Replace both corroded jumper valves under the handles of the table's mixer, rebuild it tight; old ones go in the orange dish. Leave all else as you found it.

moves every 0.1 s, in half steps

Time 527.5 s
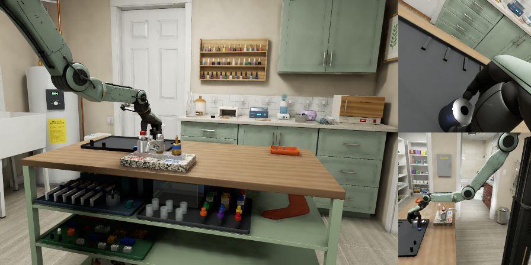C510 R437572579500600500543500590033t519521649i520592650m508553589r487548579e389496476

Rt500503500i500495500
Rt500503500i500496500
R500500500498500501500t500504500i500499500
Rt501505499i501494499r500500499
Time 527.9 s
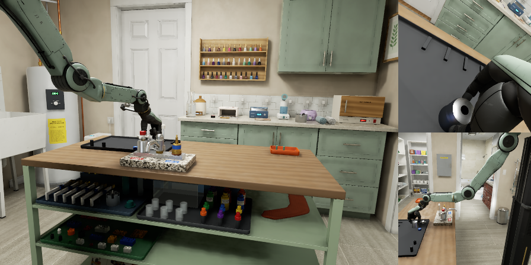C510 R437572579500600500543500590028t519523649i520588650m508553589r487548579e389496476

Rt501512498i501487498m500500496r500500497
Rt501518496i502481496r500500496
Rm500500496
R500494500t502519496i503481496m500500496r500500497
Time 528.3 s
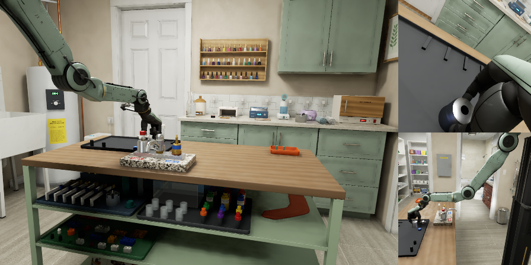C510 R437572579500600500543501590025t519525648i520586650m508553585r487548576e389496476

R500484500m500500496r500500497
R501464497m500500496r500500497
R503444494m500500496r500501497
R511426482r500501497
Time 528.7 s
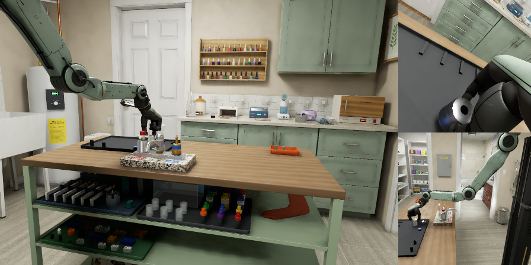C510 R437564579500600500543500590025t520525648i520586650m508553580r487548572e388497474

R519414469m500500497r500501497
R527410455
R535414441m500501498r500501498
R541426431498498501500
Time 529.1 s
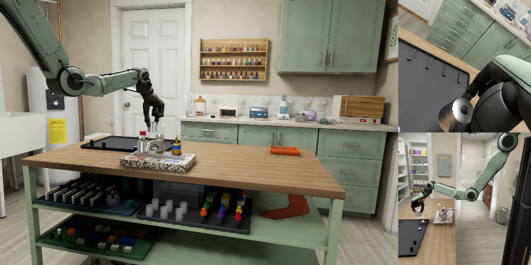C510 R443545569500600500543500590026t520525648i520586650m508553577r487550569e389500468

R545436426
R549444420r500502499
R551450416
R553458410
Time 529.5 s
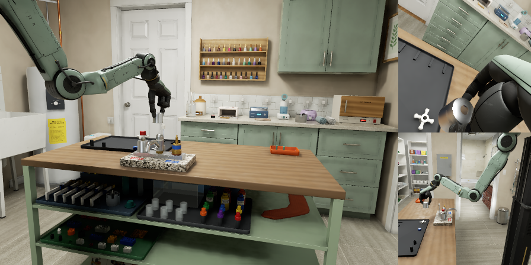C510 R453533552500600500542500591026t520525648i520586650m508554576r487552567e392502460

R554466409
R556474408
R557482406
R559492405
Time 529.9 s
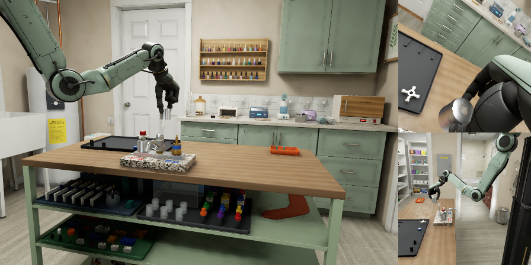C510 R463527535500600500542500591026t520525648i520586650m508554576r487552567e396503453

R557504406
R553522410499498498500
R547546421
R534564442
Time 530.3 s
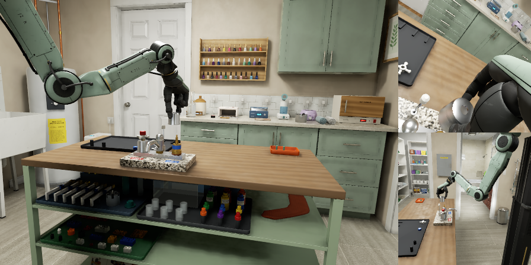C510 R477531513500600500541500591026t520525648i520586650m508554576r487552567e398505445

R516574472
R505576493
R500572500
R500558500
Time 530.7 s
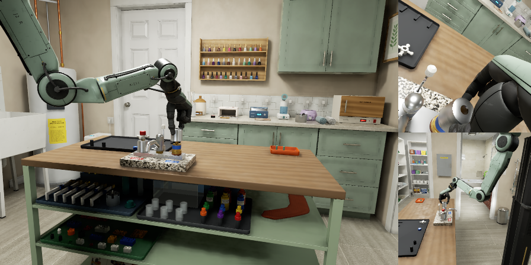C510 R479548509500600500541500591026t520525648i520586650m508554576r487552567e395506442

R500542500
R500526500500500500500
hold
hold
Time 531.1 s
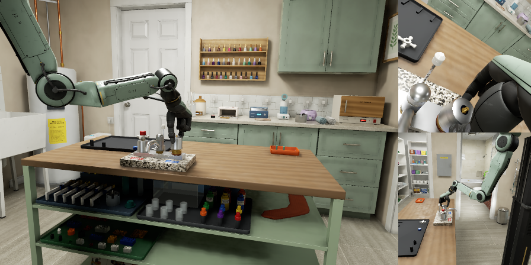C510 R479554509500600499541501591026t520525648i520586650m508554576r487552567e395506442

hold
hold
R499500498
R501502497
R501504497
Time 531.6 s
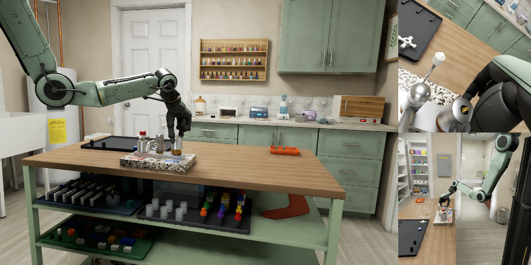C510 R479554509500600500541501591026t520525648i520586650m508554576r487552567e394506441

R500506500
R500510500
R500510500
R500510500
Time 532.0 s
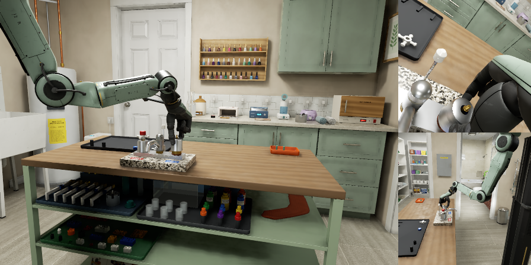C510 R479556508500600500541501591026t520525648i520586650m508554576r487552567e394506441

R500510500
R498510501
R500510500
R500510500
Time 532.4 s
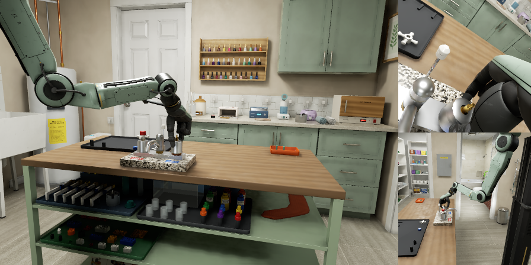C510 R479558509500600500541501591026t520525648i520586650m508554576r487552567e394507441

R500510500
R499508498
R499504498
hold
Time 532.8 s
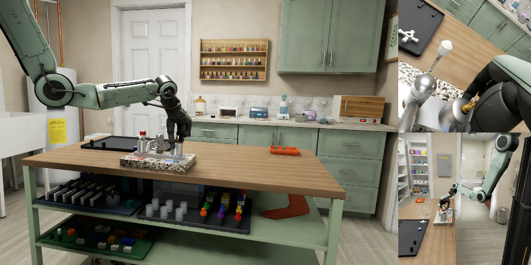C510 R479560508500600500541500591026t520525648i520586650m508554576r487552567e394507441

hold
R500500500500502500500t500509498i501490498
Rt500499500i500499500
Ri500501500
hold
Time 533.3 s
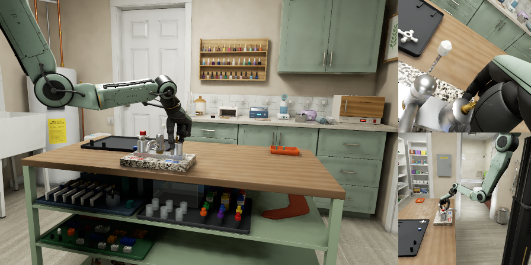C510 R479560508500600500542500591029t520523648i520588650m508554576r487552567e394507441

R500500500500502500500t500499500i500501500
R500498500i500501500
R500488500500500500500t500495500i500505500m500500501r500500501
R500474500500498500500t500494500i500508500m500499506r500498505
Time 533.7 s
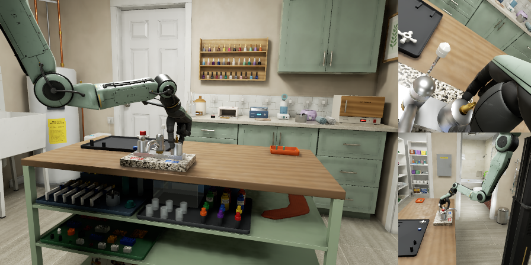C510 R479558508500600500542500591033t520520648i520591650m508554577r487552568e394507441

R500454500i500506500m500500507r500499506
R498436501m500500507r500499506
R496418505500506500500m500500507r500499506
R494408513500514500500m500499506r500498505
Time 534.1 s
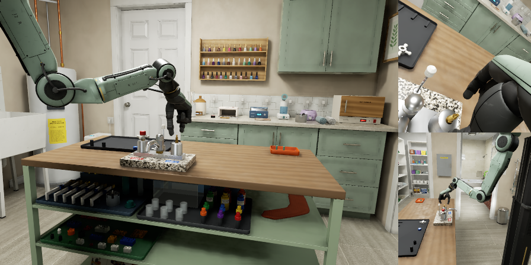C510 R479543509500600500545500589039t520516648i520596650m508553587r487550576e395506442

R481418539500518500500r500498504
R466438565498518501500
R454464581498518501500
R450482590501518502500r500500501
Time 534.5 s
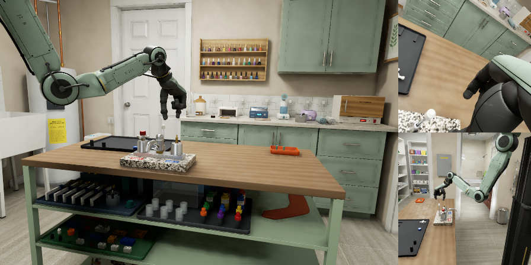C510 R471532524500600499557500582039t520516648i520596650m508552589r487548579e394506448

R450498590501518502500
R450510590500518500500
R451522588500518500500
R452532585502518499500
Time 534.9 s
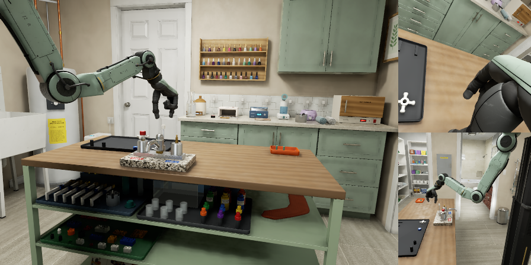C510 R460534543499600499568501573039t520516648i520596650m508552589r487548580e390504456

R454546581502518499500
R459558574502518499500
R465570564502518499500
R471580553500518500500
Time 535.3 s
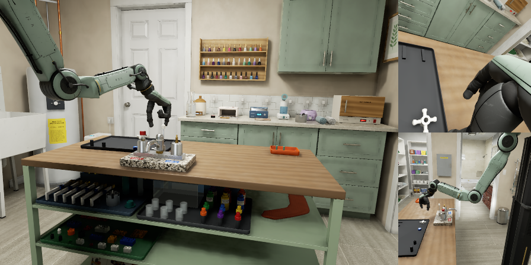C510 R451548559500600499578501563039t520516648i520596650m508552589r487548580e386503463

R478586538500516500500
R486584524502516499500
R494570510502512499500
R498550501502508499500
